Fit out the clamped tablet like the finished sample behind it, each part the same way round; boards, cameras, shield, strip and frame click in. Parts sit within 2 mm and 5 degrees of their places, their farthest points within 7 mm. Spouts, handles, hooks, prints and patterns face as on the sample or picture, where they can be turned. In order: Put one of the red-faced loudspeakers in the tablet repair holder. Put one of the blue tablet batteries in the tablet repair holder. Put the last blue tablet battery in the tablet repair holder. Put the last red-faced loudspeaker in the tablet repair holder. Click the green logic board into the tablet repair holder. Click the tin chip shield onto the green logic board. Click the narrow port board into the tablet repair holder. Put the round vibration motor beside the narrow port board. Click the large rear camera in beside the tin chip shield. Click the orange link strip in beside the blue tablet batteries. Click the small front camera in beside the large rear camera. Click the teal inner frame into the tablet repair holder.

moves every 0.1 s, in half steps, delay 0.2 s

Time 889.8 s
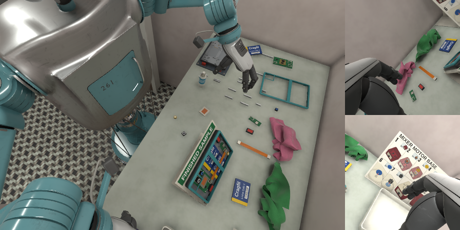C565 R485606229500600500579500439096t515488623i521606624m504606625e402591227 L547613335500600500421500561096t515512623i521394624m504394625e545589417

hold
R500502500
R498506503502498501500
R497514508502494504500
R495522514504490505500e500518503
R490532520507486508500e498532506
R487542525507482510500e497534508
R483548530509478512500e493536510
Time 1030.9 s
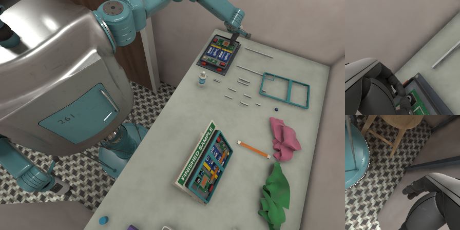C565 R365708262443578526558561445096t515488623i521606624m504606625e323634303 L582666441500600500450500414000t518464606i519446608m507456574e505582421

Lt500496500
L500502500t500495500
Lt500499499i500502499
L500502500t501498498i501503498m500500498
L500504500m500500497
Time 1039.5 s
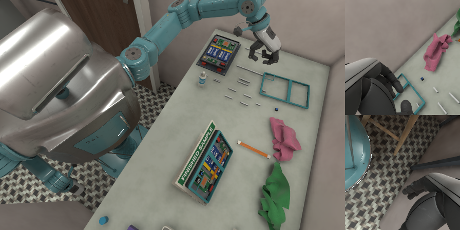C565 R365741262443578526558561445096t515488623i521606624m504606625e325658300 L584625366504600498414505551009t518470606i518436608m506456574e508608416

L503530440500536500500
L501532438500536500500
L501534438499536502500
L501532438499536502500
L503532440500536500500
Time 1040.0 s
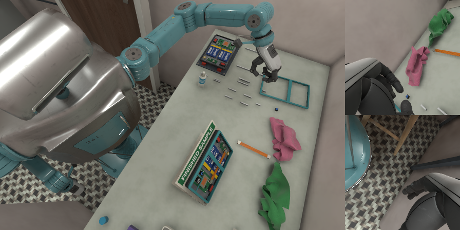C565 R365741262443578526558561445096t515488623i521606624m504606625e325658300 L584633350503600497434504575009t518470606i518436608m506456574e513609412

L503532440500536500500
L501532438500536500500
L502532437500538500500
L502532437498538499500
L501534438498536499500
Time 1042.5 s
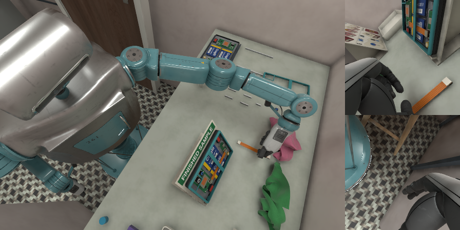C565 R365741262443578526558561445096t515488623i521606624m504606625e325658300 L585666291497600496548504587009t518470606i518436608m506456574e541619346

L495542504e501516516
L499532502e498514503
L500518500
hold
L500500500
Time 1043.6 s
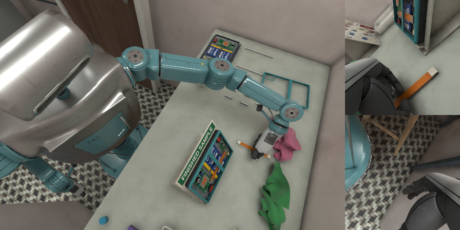C565 R365741262443578526558561445096t515488623i521606624m504606625e325658300 L584677292498600496548505588004t518467606i518439608m506456574e541624350

Lt500502499i500501499
Lt500500498i500502498m500500498
Lt500499498m500500497
Lt500497499i500503499m500500497
Lm500500497
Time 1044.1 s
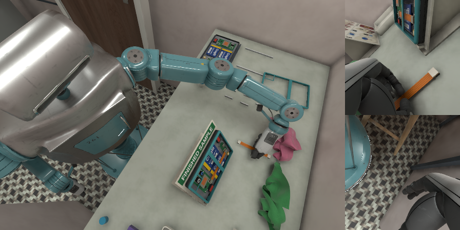C565 R365741262443578526558561445096t515488623i521606624m504606625e325658300 L584677292498600496548505588002t518467606i518442607m506456573e541624350

L500496500m500500497
L500478500i501504499m500500497
L499454504t501497499m500500497
L501430518500494500500m500500497
L504420538500484500500
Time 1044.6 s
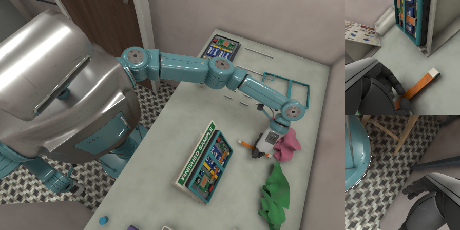C565 R365741262443578526558561445096t515488623i521606624m504606625e325658300 L584674292498600496548505588001t517466606i519443608m506456568e541623351

L507442568500474500500
L509472589500466500500
L510492600499462502500
L510498600499460502500
L509500599499462502500
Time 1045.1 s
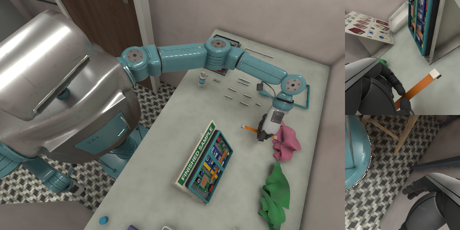C565 R365741262443578526558561445096t515488623i521606624m504606625e325658300 L586660307499600496528504596001t518466606i519443608m506456566e540618370

L509500599500462500500
L509502602500462500500
L508502600500462500500
L504502602500462500500
L497502605500462500500
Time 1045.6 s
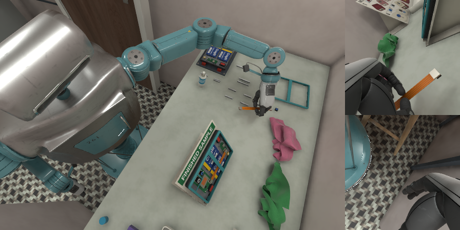C565 R365741262443578526558561445096t515488623i521606624m504606625e325658300 L588660334501600495492505600001t518466606i519443608m506456566e529615395

L483502607500464500500e436476567
L473504607502466501500
L464506605499468502500
L458506603500470500500
L455506604500472500500
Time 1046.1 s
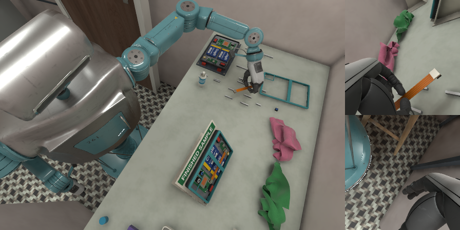C565 R365741262443578526558561445096t515488623i521606624m504606625e325658300 L584661362502600496460505592001t518466606i519443608m506456566e513608413

L455506604500472500500
L456508602502472501500
L456506602500470503500
L457506605499470502500
L457506605500472500500
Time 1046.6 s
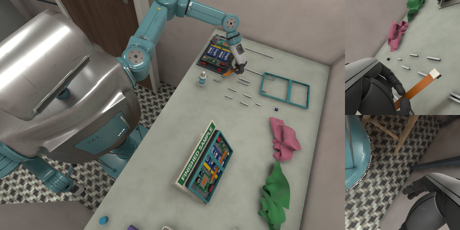C565 R365741262443578526558561445096t515488623i521606624m504606625e325658300 L573663387503600496439505579001t518466606i519443608m506456566e491602424

L456508602502472501500
L458508601502472501500
L461506593500474500500
L464504583500476500500
L473502563502482501500
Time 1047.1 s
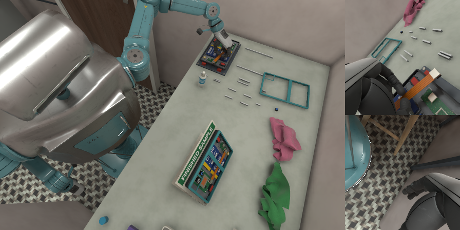C565 R365741262443578526558561445096t515488623i521606624m504606625e325658300 L561665417504600497419505558001t518466606i519443608m506456566e473602428

L482502544502488501500
L492502524
L497502508500498500500
L501500498
hold
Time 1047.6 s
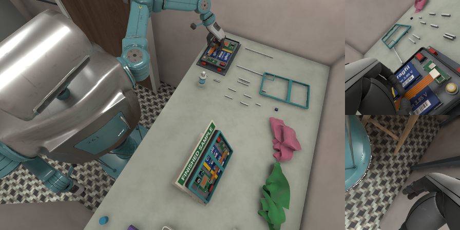C565 R365741262443578526558561445096t515488623i521606624m504606625e325658300 L555665430504600498412505548001t518466606i519443608m506456566e466604428

L503500500502500501500
L503504500504496505500
L507508498507492508500
L505512496505494506500
L501512498503498502500
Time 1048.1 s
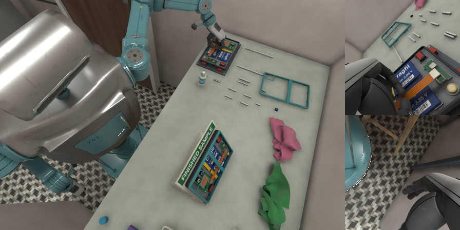C565 R365741262443578526558561445096t515488623i521606624m504606625e325658300 L556666430502600499411502546001t518466606i519443608m506456566e467603428

L499512502
L500510500
L500508500
L500506500
hold
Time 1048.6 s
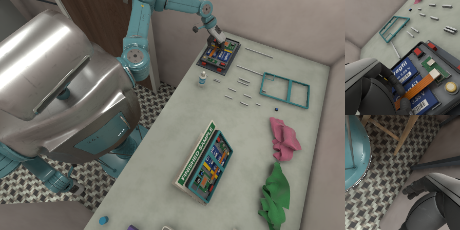C565 R365741262443578526558561445096t515488623i521606624m504606625e325658300 L556668429500600502410499544001t518466606i519443608m506456566e469601428

hold
hold
L500506500i500504498m500500501
L500510500m500500503
L498514499
R500500500 L497518500m500500503
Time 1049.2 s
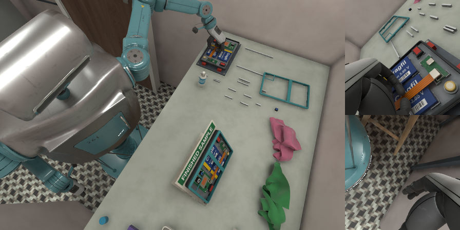C565 R365741262443578526558561445096t515488623i521606624m504606625e325658300 L556669429500600502410499544001t518466606i519443608m506456566e469602428

L497522500
L498524499
L498524499m500500501
hold
hold
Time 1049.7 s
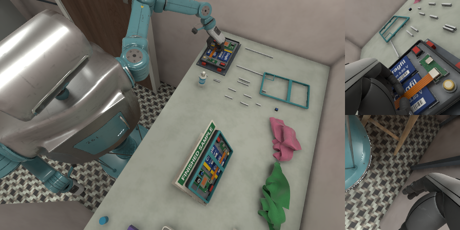C565 R365741262443578526558561445096t515488623i521606624m504606625e325658300 L556670430501600502410500544001t518466605i519443607m506456569e469603428

L501510498
L503500500t500498500i500503500
L503498500t500499500i500501500
Lt500500499i500499499
Lt500501499i500498499
Lt500502499i500497499
Lt500503500i500496500
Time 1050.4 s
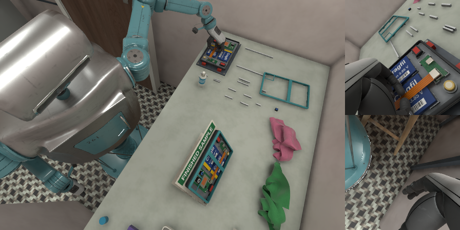C565 R365741262443578526558561445096t515488623i521606624m504606625e325658300 L556670429500600502410499544001t518466606i518443608m506456570e469602428

Lt499505501i499495500
Lt499505501
Lt499505500
Lt500501499i500498500m500500501
Lt501499500i500498501m500500502
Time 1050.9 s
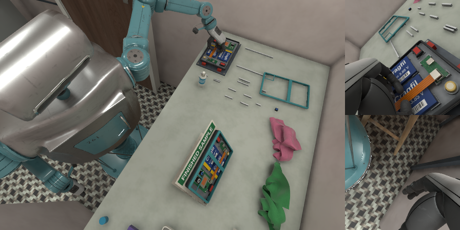C565 R365741262443578526558561445096t515488623i521606624m504606625e325658300 L556670429500600502410499544009t517471606i518437607m506456570e469602428

Lm500500502
L500498500m500500503
hold
hold
hold
L500498500
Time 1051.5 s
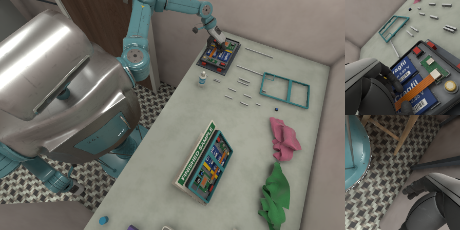C565 R365741262443578526558561445096t515488623i521606624m504606625e325658300 L556669429500600502410499544010t518471606i518435608m506456574e469602428

L500492500
L501474498
L507456490t500498500i500502500e504472495
L529454467t500497499i500503499e523466492
L556464442t500498500i500502500e547470490
L572482424498502499500t500496498i501504498m500500499e564478488
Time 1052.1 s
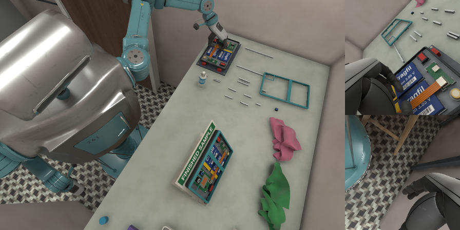C565 R365741262443578526558561445096t515488623i521606624m504606625e325658300 L557664429500600502410499544010t518471606i518435608m506456574e469599428

L578496418t500500501i500500501m500500501
L579500417t500498499i500503499m500500499
L579500417498502499500t499502501i499498501m500500501
L579500417
L579502417t500502501
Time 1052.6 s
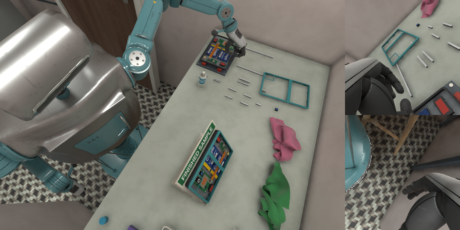C565 R365741262443578526558561445096t515488623i521606624m504606625e325658300 L577659408500600501411499545005t518468606i518439607m506456573e486593424

L579502417500500497500
L578500418
L576500417500502497500
L573502415
L566504407500502497500
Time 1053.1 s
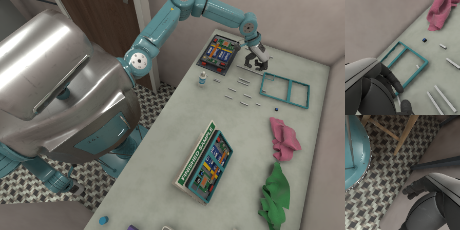C565 R365741262443578526558561445096t515488623i521606624m504606625e325658300 L598659386501600500411500546008t518469606i518437608m506456574e507597415

L559508404498502496500
L551510401
L545512399500502497500
L540512403500502497500
L534510413498502496500
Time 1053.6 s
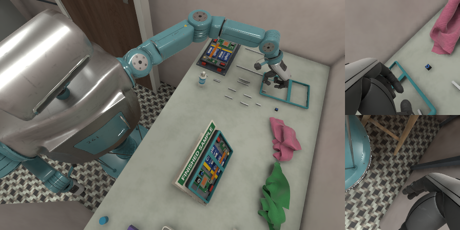C565 R365741262443578526558561445096t515488623i521606624m504606625e325658300 L614661360502600499412502548008t518469606i518437608m506456574e525611401

L525506436
L517504458
L508502476
hold
hold
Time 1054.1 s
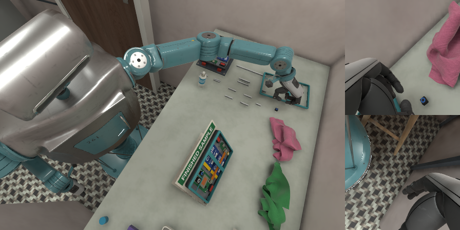C565 R365741262443578526558561445096t515488623i521606624m504606625e325658300 L621664343503600498413504549008t518469606i518437608m506456574e534622386

hold
L500518497
L498534493
L497546490
L497548490
L498544493
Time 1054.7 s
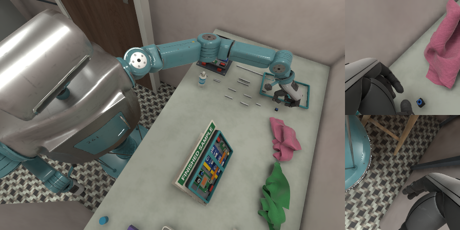C565 R365741262443578526558561445096t515488623i521606624m504606625e325658300 L621667341504600498413504549008t518469606i518437608m506456574e534624385

L500534497
L500518500
hold
hold
hold
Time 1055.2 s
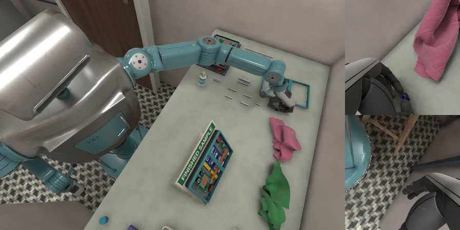C565 R365741262443578526558561445096t515488623i521606624m504606625e325658300 L621677340504600498413504549008t518469606i518437608m506456574e534627384

hold
hold
L500498500
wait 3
Lt500495500i501505500
hold
Li501505500
Li500505500
Lt500499500i500505500
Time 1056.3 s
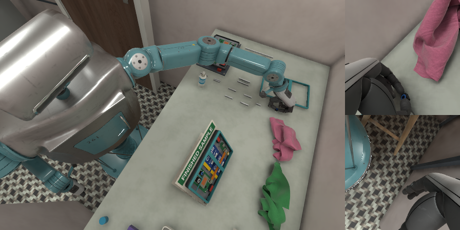C565 R365741262443578526558561445096t515488623i521606624m504606625e325658300 L621677340504600498413504549003t518466606i518440608m506456574e534627384

Lt500502499i500501499
Lt501499498i501503498m500500497
Lt501496497i501504497
Lm500500497
Lt500494498i501505498m500500497
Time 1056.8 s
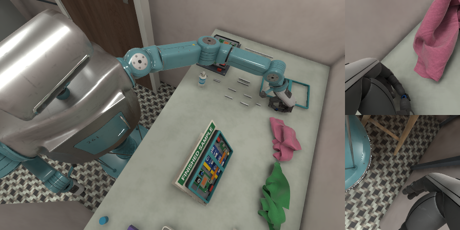C565 R365741262443578526558561445096t515488623i521606624m504606625e325658300 L621676340504600498413504549001t518466606i519443608m506456574e534627384

L500488500m500500497
L500468500i501506497m500500497
L494442505t500494497m500500497
L479422512
L455428524m500500497
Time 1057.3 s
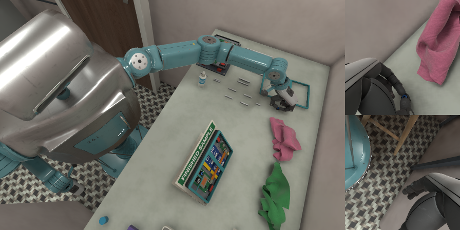C565 R365741262443578526558561445096t515488623i521606624m504606625e325658300 L621672340504600498413504549001t518466606i519443608m507456568e534626384

L429456539
L409482549500502500500m500500497
L400494550e425400584
L403500547
L412504544m500499499
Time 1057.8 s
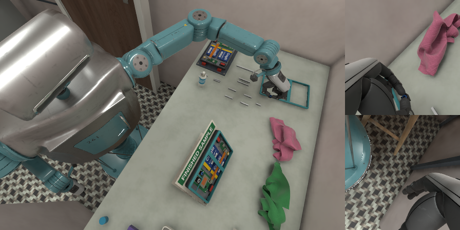C565 R365741262443578526558561445096t515488623i521606624m504606625e325658300 L604659349505600499413505549001t518466606i519443608m507456564e524611401

L430504538
L450502527
L468500516
hold
hold
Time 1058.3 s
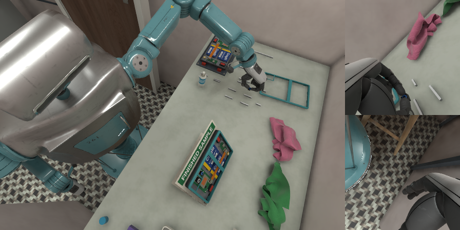C565 R365741262443578526558561445096t515488623i521606624m504606625e325658300 L586659358505600498413505549001t518466606i519443608m507455563e508593413

hold
hold
B499502500
B496511500
B492523500
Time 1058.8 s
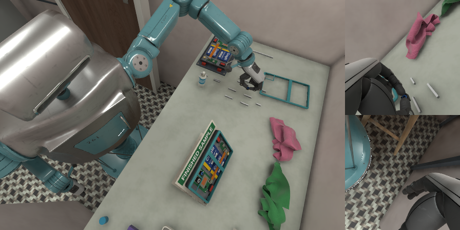C565 R365741262443578526558561445096t515488623i521606624m504606625e325658300 L585659359504600498413504549001t518466606i519443608m507455563e506591413

B488534500
B485544500
B483551499
B482556499
B481559500
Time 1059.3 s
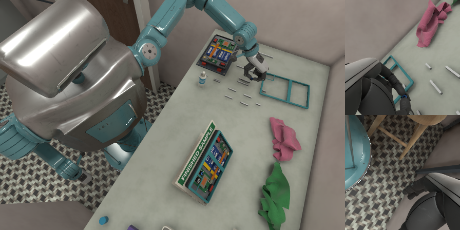C565 R373741278443578526558561445096t515488623i521606624m504606625e332658313 L593659375504600498413504549001t518466606i519443608m507455563e514591427

B481558500
B482555499
L498500499 B483550499
B486543500
B489534500
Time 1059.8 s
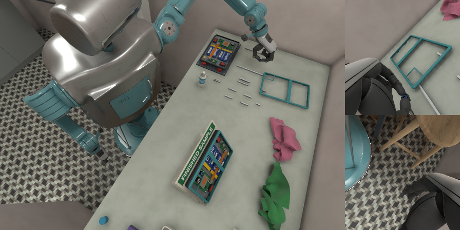C565 R389741308443578526557561445096t515488623i521606624m504606625e348658343 L610659404504600498413504550001t518466606i519443608m507455563e530591456

B492523500
B496511500
hold
hold
hold
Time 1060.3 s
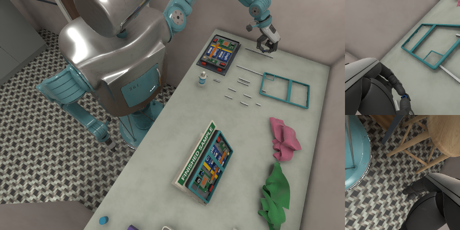C565 R396741321443578526557561445096t515488623i521606624m504606625e356658358 L616660417504600498413504550001t518466606i519443608m507455563e538591472

hold
hold
hold
L484500508
L467500518
L446498529
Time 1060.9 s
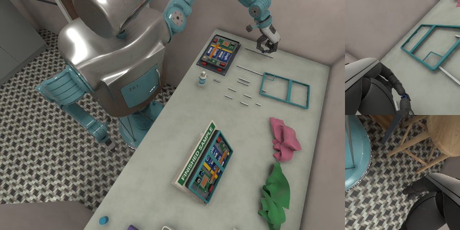C565 R396741320443578526557561445096t515488623i521606624m504606625e356658358 L616660416504600498413504550001t518466606i519443608m507455563e538591471

L430500538
L421500543
L417500545
L417500545
L419502542
